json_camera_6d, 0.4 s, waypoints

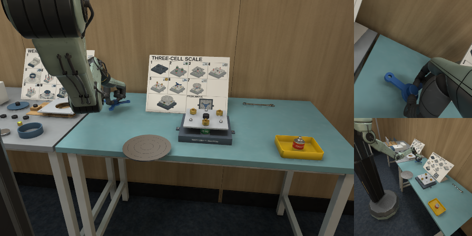R -318 -77 1329, 2 88 47, 53 -41 74, 11, tips 22 35 128, 24 76 130, 8 54 76, -13 52 68. Base. Camera 1405, 0 -90 -44
{"arm": {"position": [-0.318, -0.077, 1.329], "rotation": [-0.848, -0.234, 0.476, 0.530, -0.408, 0.743], "gripper": 0.011, "thumb": [0.022, 0.035, 0.128], "index": [0.024, 0.076, 0.130], "middle": [0.008, 0.054, 0.076], "ring": [-0.013, 0.052, 0.068]}, "base": [0.000, 0.000, 0.000]}

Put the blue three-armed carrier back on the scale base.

{"arm": {"position": [-0.209, -0.075, 1.218], "rotation": [-0.843, -0.233, 0.484, 0.537, -0.404, 0.740], "gripper": 0.000, "thumb": [0.023, 0.042, 0.126], "index": [0.025, 0.067, 0.127], "middle": [0.008, 0.054, 0.076], "ring": [-0.013, 0.052, 0.068]}, "base": [0.000, 0.000, 0.000]}
